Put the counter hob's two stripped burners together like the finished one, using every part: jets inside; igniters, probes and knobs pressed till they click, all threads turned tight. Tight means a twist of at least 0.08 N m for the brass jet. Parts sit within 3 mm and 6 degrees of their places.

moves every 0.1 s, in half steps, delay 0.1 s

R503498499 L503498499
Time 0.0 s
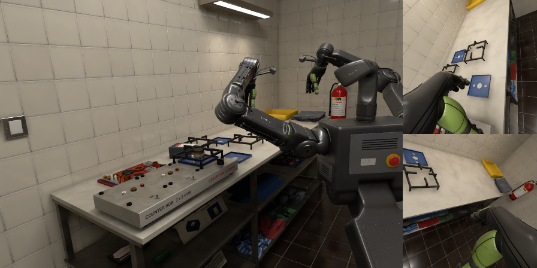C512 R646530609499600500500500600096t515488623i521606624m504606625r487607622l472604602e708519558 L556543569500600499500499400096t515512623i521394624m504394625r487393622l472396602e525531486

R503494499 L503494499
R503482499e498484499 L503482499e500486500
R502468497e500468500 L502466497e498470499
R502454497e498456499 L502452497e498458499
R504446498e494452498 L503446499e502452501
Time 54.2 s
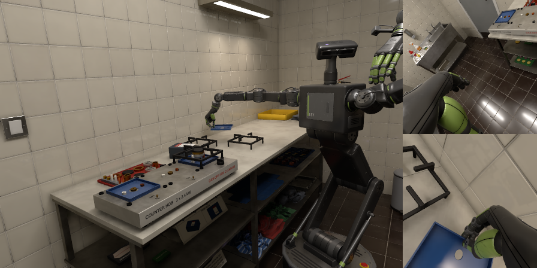C512 R515593741523597494406524524000t515541624i523552625m507553625r490543556l478542551e600541723 L652514476501600501588499548096t515512623i521394624m504394625r487393622l472396602e734509499

R520482439500470500500
R521482437500470500500e524506511 Le500500500
R520482435499470497500
R519482434499470497500
R519484436499470497500
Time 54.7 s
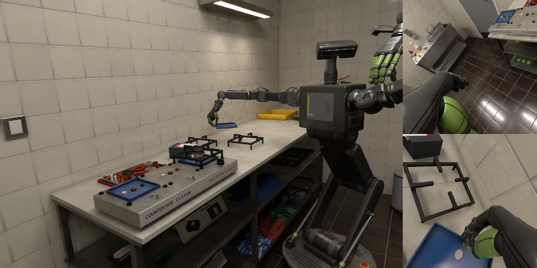C512 R519590726524597500403524500000t515541624i523552625m507553624r490543556l478542551e606542726 L653514476501600501588499548096t515512623i521394624m504394625r487393622l472396602e734509499

R522484436498470499500
R521484437498470499500
R521484437500470500500
R519484436501470498500
R520482435499470497500
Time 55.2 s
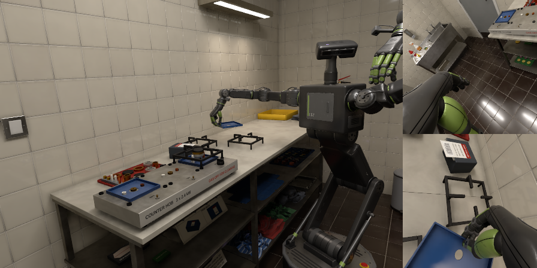C512 R525586709522597508408524470000t515541624i523552625m507553624r490543556l478542551e609541727 L653514476501600501588499548096t515512623i521394624m504394625r487393622l472396602e734509499

R519482436499470497500
R519484436498470499500
R518484435500470500500t509545470i495478488m498480488r500501500
R515484436500470500500
R510484435501470498500
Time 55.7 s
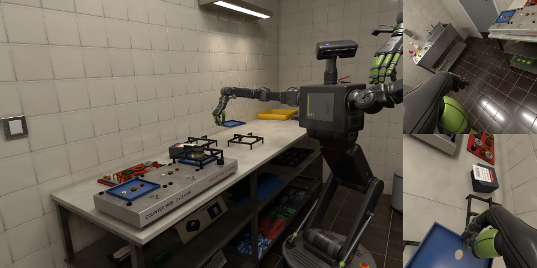C512 R530582692519597514420524445000t515541624i523552625m506553624r490543556l478542551e607541726 L653514476501600501588499548096t515512623i521394624m504394625r487393622l472396602e734509499

R508484436501470498500
R509484437499470497500
R514484440499470497500
R522484440500470500500
R526484441500472500500
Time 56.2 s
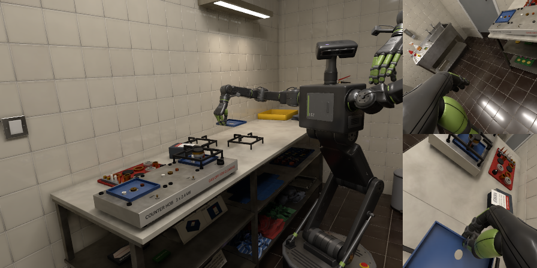C512 R533578676515597519438524425000t515541624i523552625m506553624r490543556l478542551e601541724 L652514476501600501588499548096t515512623i521394624m504394625r487393622l472396602e734509499

R527484446500474500500
R527486451501476498500
R521488459501478498500
R518490469500484500500
R514492478500488500500
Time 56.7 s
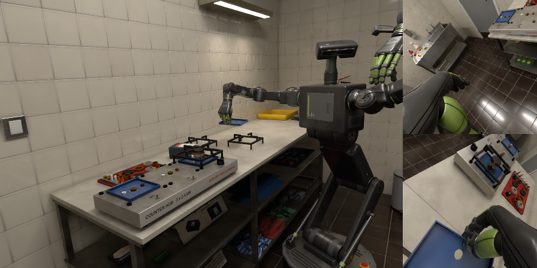C512 R539576664511597522455524414000t515541624i523552625m506553624r490543556l478542551e598540722 L653514476501600501588499548096t515512623i521394624m504394625r487393622l472396602e734509499

R510494485501492498500
hold
hold
hold
hold
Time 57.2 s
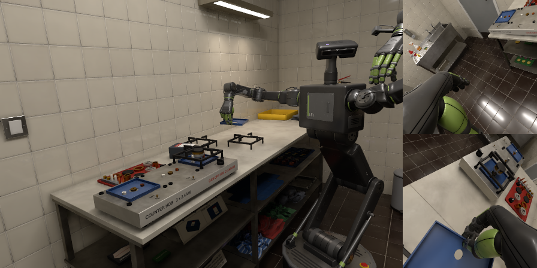C512 R540575662511597522458525412000t515541624i523552625m506553624r490543556l478542551e597540721 L653514476501600501588499548096t515512623i521394624m504394625r487393622l472396602e734509499

hold
R502498501
hold
hold
R500498500
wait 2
B502501499
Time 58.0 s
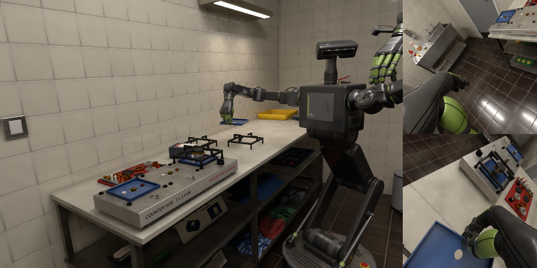C512 R540575662511597522458524413000t515541624i523552625m506553624r490543556l478542551e597540721 L653514476501600501588499548096t515512623i521394624m504394625r487393622l472396602e734509499

B506504499
B512508498
B517512497
B522516496
B526519495
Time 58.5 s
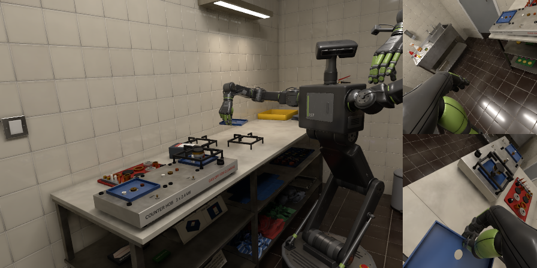C512 R538575658511597522457524413000t515541624i523552625m506553624r490543556l478542551e594540714 L649514471501600500588499547096t515512623i521394624m504394625r487393622l472396602e729509491

B530521494
B534524493
B538527492
Ri495477487m499481489 B541529492
B545532491
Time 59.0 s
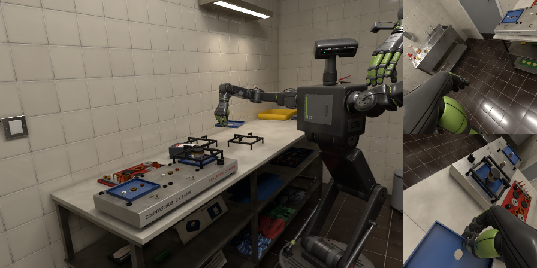C512 R529575642511597521455524414000t515541624i523552625m506553624r490543556l478542551e587540696 L636514452501600500589499545096t515512623i521394624m504394625r487393622l472396602e716509469

B549534491
B551536490
B554538489
B556539488
B558540489
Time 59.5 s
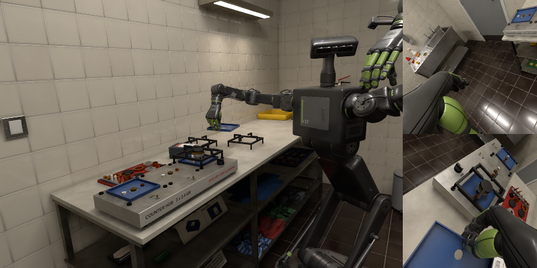C512 R516575617512597521452524416000t515541624i523552625m506553625r490543556l478542551e575540669 L615514424501600500591499542096t515512623i521394624m504394625r487393622l472396602e695509437

B560542489
B561543488
B561542488
B561543488
B561543488
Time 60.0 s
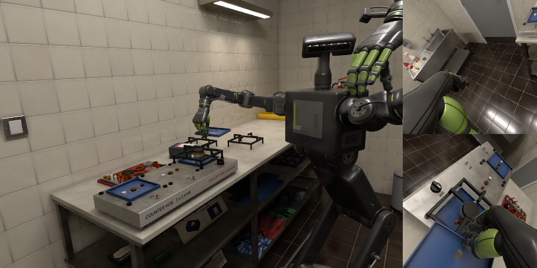C512 R498575589513597521449524418000t515541624i523552625m506553625r490543556l478542551e559540638 L588514391501600501593499538096t515512623i521394624m504394625r487393622l472396602e669509401

B561542488
B561542488
B559542488
B557541488
B555539489
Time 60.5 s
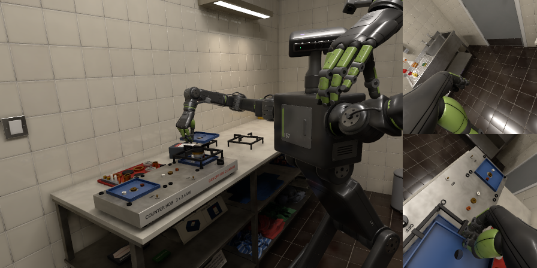C512 R481575564514597520445524420000t515541624i523552625m506553625r490543556l478542551e546540614 L563514363501600500594499534096t515512623i521394624m504394625r487393622l472396602e647509373

B554537490
B550535491
B547533491
B544531491
B541528492
